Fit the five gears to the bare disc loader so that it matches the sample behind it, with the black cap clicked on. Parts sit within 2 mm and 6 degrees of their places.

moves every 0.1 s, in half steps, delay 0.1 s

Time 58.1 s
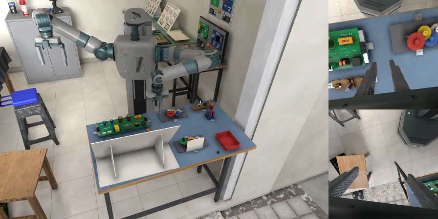C537 R339670583500600500600500495128e305621659 L493731541500600501593499536033e570648572

L397498413e387502439
L400500412e386510443
L400500412e383514448
L400500412e381516453
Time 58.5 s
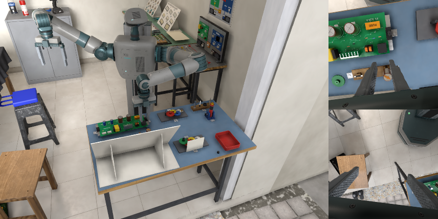C537 R339670583500600500600500495128e305621659 L475731525500600501593499536033e550649562

L400500412
L401502410
L400508412
L402518413
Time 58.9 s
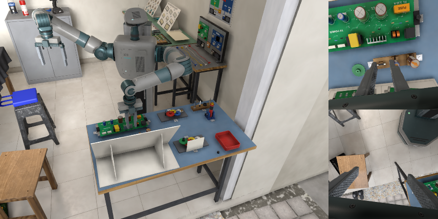C537 R339670583500600500600500495128e305621659 L456732510500600501593499536033e527653555

L409536420
L424556432
L449564452
L475562473
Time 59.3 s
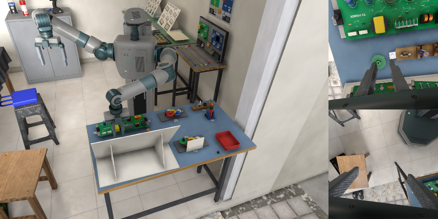C537 R339670583500600500600500495128e305621659 L442740497500600502593499536033e506663553

L494542489
hold
hold
hold
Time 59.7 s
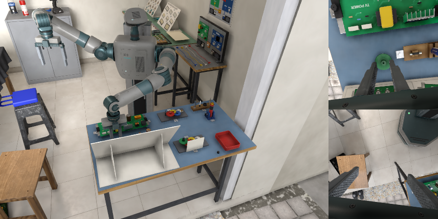C537 R339670583500600500600500495128e305621659 L441745496500600500593500536033e504667553

hold
hold
L504498502
hold
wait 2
